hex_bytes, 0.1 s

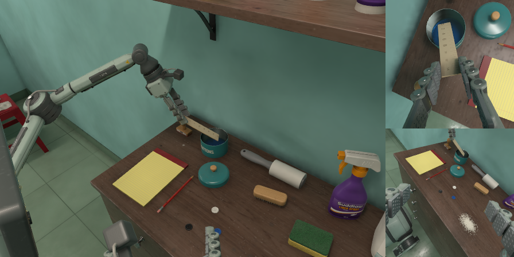R -69 409 248, 2 53 85, 100 -7 1, 116. L -77 596 808, 44 90 -7, -16 0 -99, 31. Camera 743, -5 63 78, 100 8 0

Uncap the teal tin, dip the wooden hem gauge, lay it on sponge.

8008008008008008000007F58017A3800800800DF0
